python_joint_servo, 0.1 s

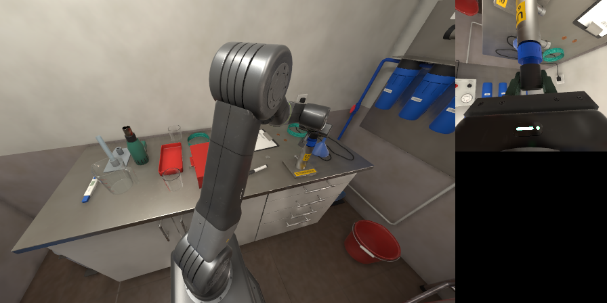R joints 56 28 81 -1 21 1, 369 -578 229, 42 -63 -65, 83 55 0, 39. Torso joints 459. Base. Camera -87 -27 610, 74 -21 -64, -28 -96 0
arm.servo_j([0.976, 0.489, 1.422, -0.023, 0.369, 0.023])
arm.gripper.move(0.039)
torso.move(0.459)
base.move(0.000, 0.000, 0.000)

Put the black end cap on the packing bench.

arm.servo_j([0.976, 0.465, 1.380, -0.022, 0.438, 0.022])
arm.gripper.move(0.000)
